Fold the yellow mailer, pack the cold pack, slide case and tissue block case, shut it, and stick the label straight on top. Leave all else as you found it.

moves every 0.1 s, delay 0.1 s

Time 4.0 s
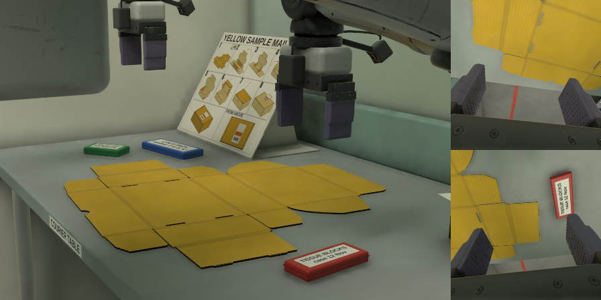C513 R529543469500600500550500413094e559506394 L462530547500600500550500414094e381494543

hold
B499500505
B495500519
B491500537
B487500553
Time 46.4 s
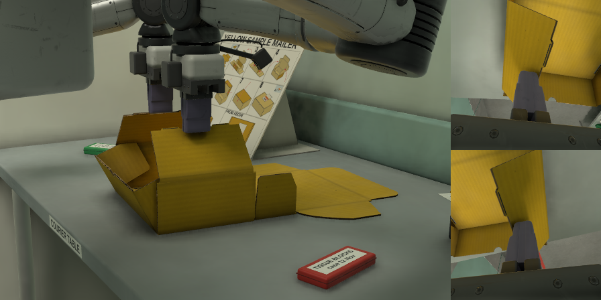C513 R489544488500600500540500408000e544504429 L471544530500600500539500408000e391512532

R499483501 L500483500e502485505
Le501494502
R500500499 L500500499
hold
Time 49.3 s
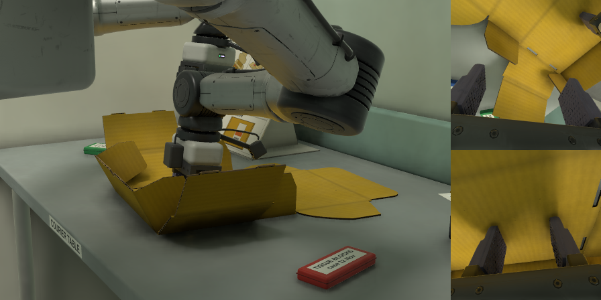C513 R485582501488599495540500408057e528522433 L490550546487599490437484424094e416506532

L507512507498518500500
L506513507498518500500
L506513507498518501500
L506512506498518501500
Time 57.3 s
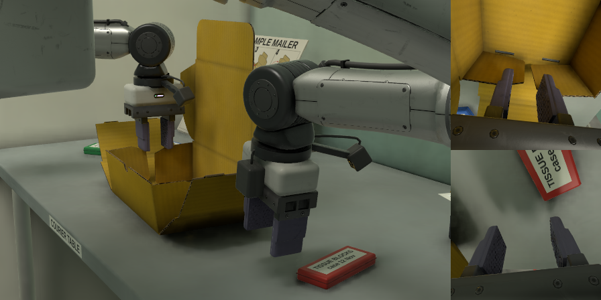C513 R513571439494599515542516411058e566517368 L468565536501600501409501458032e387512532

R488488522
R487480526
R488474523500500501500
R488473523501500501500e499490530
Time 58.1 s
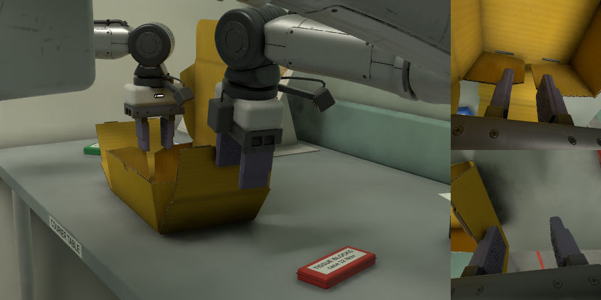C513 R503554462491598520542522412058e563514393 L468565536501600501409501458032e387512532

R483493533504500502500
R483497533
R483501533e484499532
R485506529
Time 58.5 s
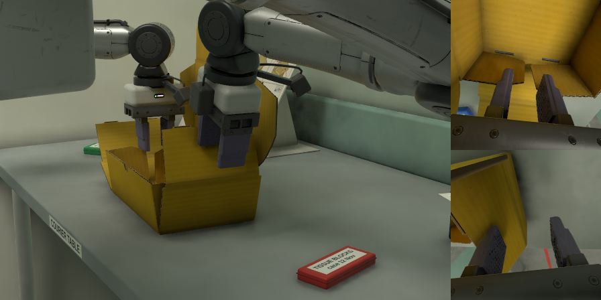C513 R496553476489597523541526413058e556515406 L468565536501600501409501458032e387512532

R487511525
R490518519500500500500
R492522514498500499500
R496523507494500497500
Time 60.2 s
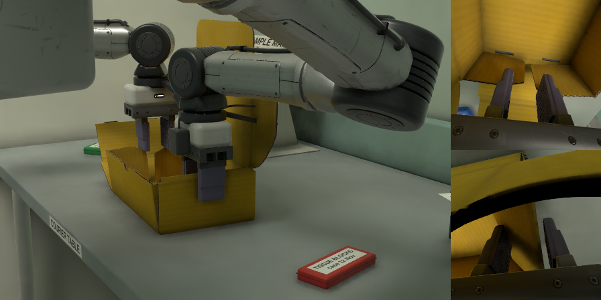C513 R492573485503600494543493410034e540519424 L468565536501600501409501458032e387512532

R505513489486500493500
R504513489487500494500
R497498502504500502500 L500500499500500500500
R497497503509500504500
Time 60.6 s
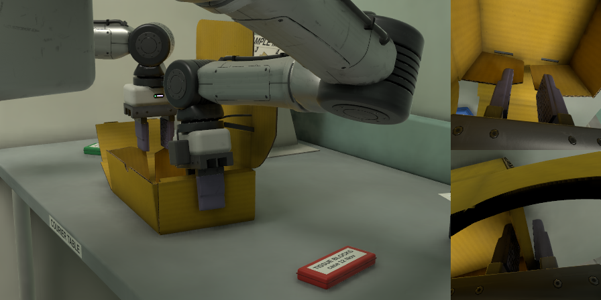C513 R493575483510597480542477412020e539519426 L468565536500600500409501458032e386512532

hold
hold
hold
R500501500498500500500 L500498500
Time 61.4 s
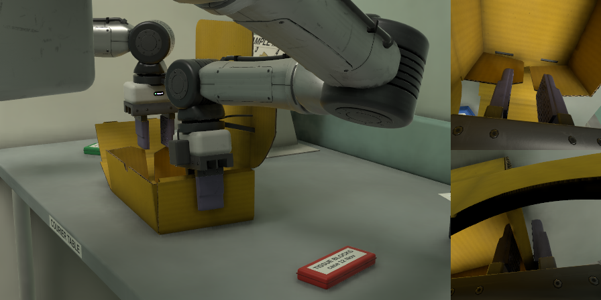C513 R493575483508598483542481411018e538519427 L468564536501600500409501458032e387512532

R502508495492500496500 L499500500
R502509495
R502511496
R502513496497500499500
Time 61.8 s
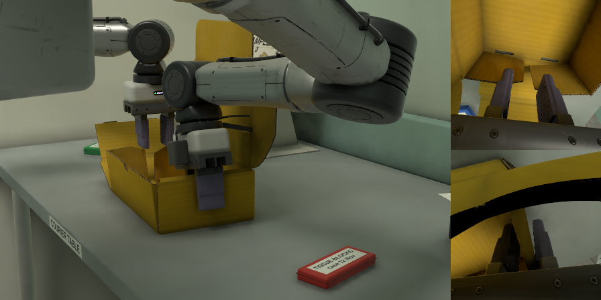C513 R493576483511597477542475413020e537519428 L468564536501600501409501458032e386512532

R502516496
R501517496496500499504
R501518496
R501516496
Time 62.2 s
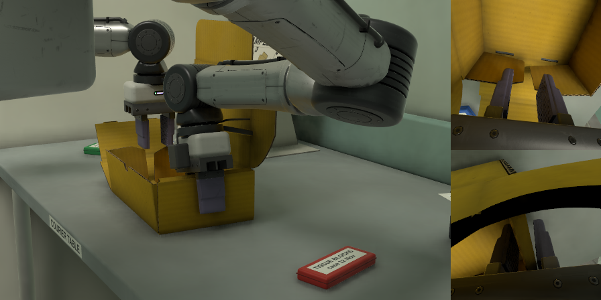C513 R493578483510597477542475413022e536520428 L469564536501600501409501458032e386512532

R501513495496500498500
hold
hold
hold
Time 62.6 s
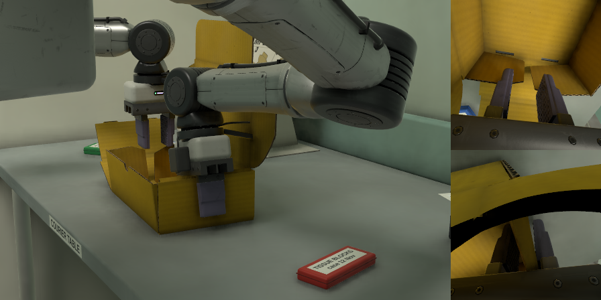C513 R493578483510597478542476413021e536520428 L468564536501600501409501458032e386512532

hold
hold
hold
L498500498
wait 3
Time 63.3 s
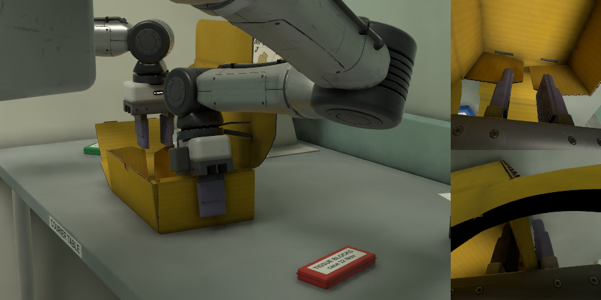C513 R493578483510597478542475413021e536520428 L468564536501600501409501458032e386512532

R500514495496500498509
R500516496
R500517495
hold
hold
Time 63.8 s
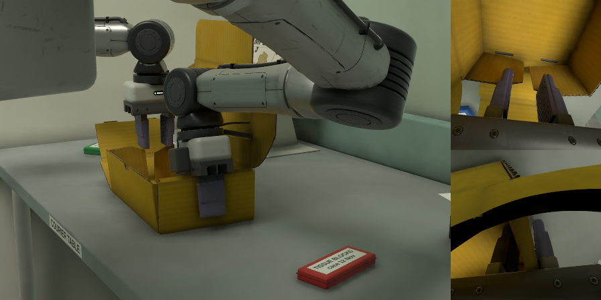C513 R493578483511597478542476413021e536520428 L468564536501600501409501458032e386512532

hold
hold
hold
hold
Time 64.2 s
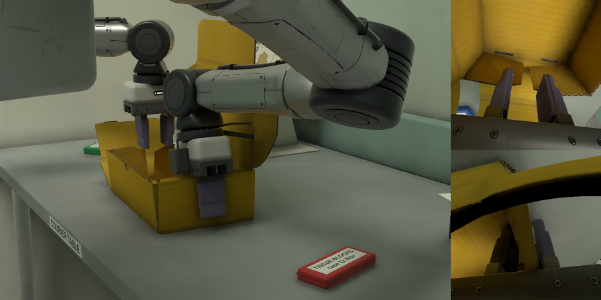C513 R493578483511597477542474413022e536520428 L468564536501600501409501458032e386512532

hold
hold
hold
hold
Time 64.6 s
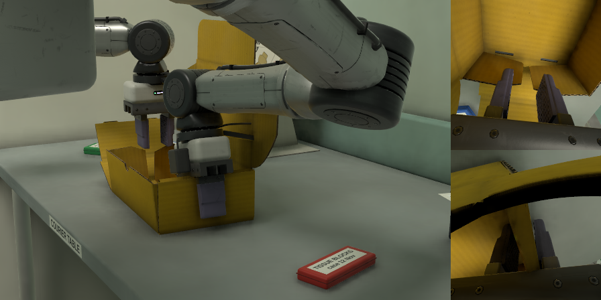C513 R493579483511597477542474413022e536520428 L468564536501600501409501458032e386512532

R500515496
hold
hold
hold
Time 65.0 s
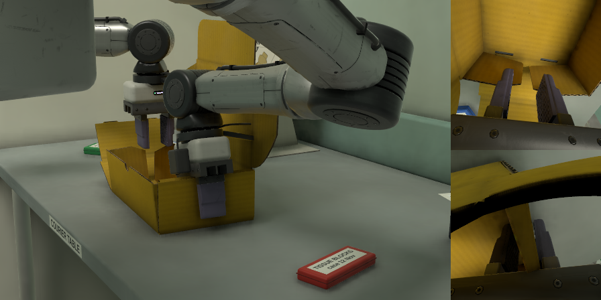C513 R493579483511596476542474413023e535520429 L468564536501600501409501458032e386512532

hold
hold
hold
R500513496 L496497499
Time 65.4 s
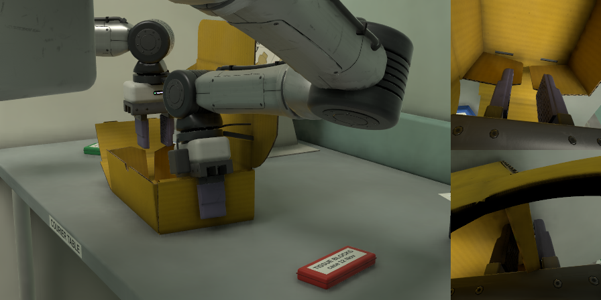C513 R493579483511596476542474413023e535520429 L468564536501600501409501458032e386512532

R500511496 L492494498
R500509496 L487496498500499500500
R500507496 L484501498499498501500
R500506496 L489505498499498501500
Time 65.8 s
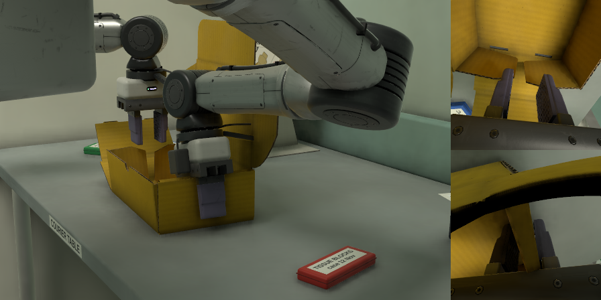C513 R493579483511596476542473413023e535520428 L464562535500600500410500457032e382511532

R500505496 L496505498
L501505498
L502504500
R500505496 L502504500
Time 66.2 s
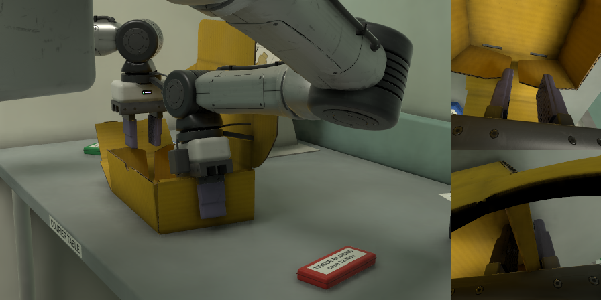C513 R493579483512596476542473413023e535520429 L463564535500600500410500456032e382511532

L502503500
R500506496 L502503500
R500508496 L502503500
R500510496
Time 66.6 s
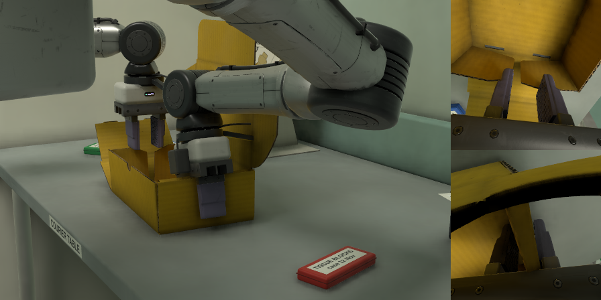C513 R493579483512596476542473413023e535520428 L464564536500600500410500456032e383512532

R500511496
R500513496
hold
R500514496
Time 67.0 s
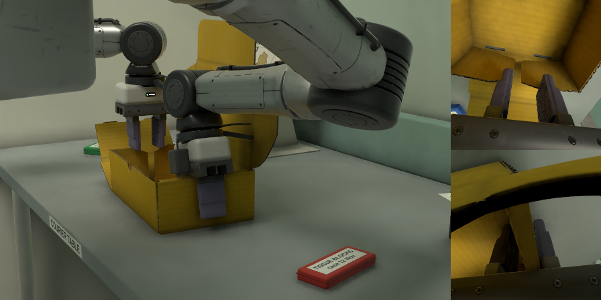C513 R493579483512596476542473413023e535520429 L464564536500600500410500456032e383512532

hold
hold
hold
hold
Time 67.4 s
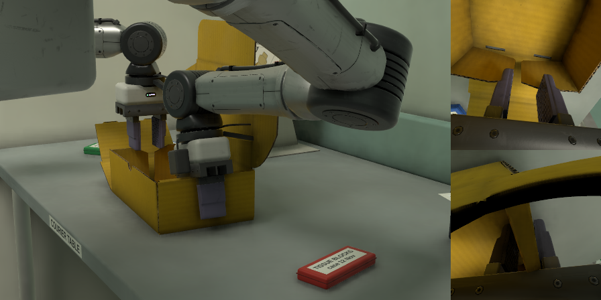C513 R493579483512596476542473413023e535520429 L465564536500600500410500456032e383512532

R500513496
hold
R500513496498500500510
hold
R500514496
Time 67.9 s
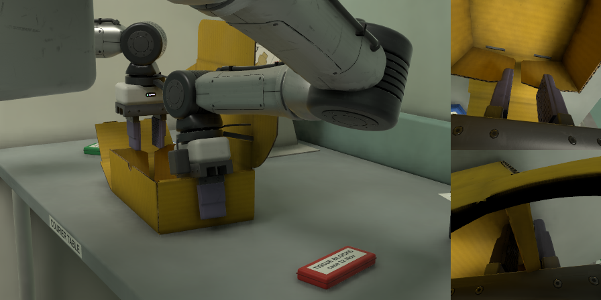C513 R493579483512596476542473413024e535520429 L465564536500600500410500456032e383512532

hold
R500514496
R500514496498500500490
hold
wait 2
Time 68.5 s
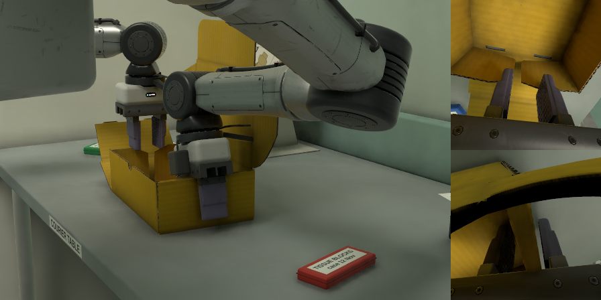C513 R493579483512596476542473413033e535521429 L465564536500600500410500456032e383512532

hold
hold
hold
L498485500500500500526
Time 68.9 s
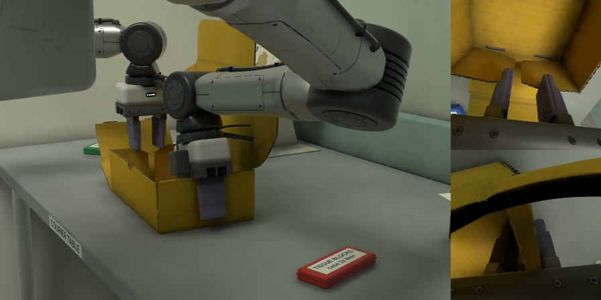C513 R493579483512596476542473413024e535521429 L464564536500600500410499456032e383512532

L497470501500499500500
L496468503499492500500
L494476505498485500500
L493483508498482500500
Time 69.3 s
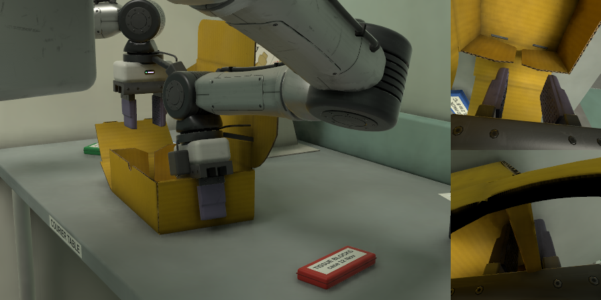C513 R493579483512596476542473413024e535521429 L463552538500600498418499443056e381507533

L492486511498481501500
L491491513498481501500
L491496514499481501500
L491500515498481501500
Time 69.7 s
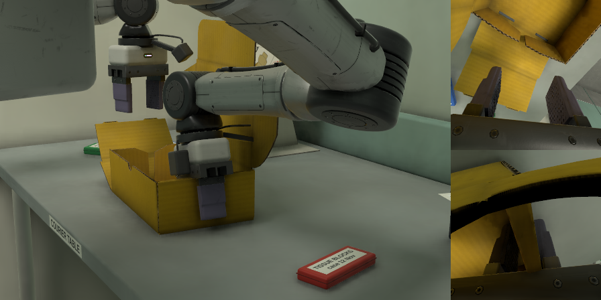C513 R493579483512596476542473413024e535521429 L460548543500600496434497425058e379505533

L492502517498482501500
L492503519498482501500
L492503519498481500500
L491502519499481500500
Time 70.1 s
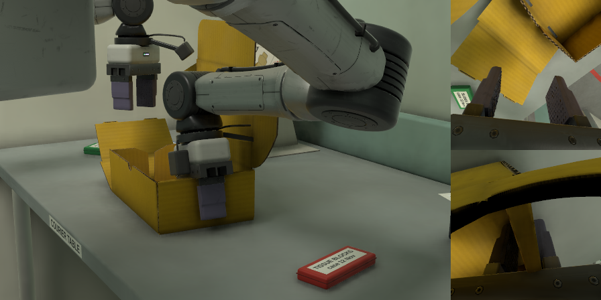C513 R493579483512596476542473413024e535521429 L457549552501600493461494408058e378506533

L491502519499481501500
L491503519498481501500
L491503518498482501500
L491503519498482501500e499496501
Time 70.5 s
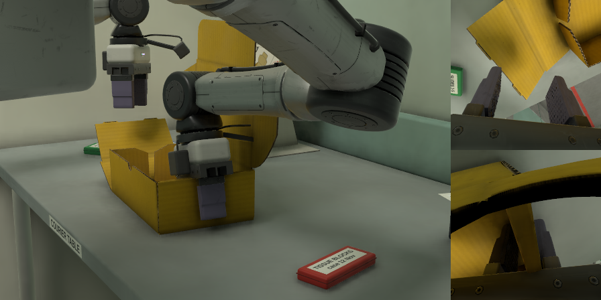C513 R493579483512596476542473413024e535521429 L454550560501600491484491402058e377506533

Re498502500 L491503519499481501500
L491502519499481500500
L492503518498481500500
L492503518498482501500
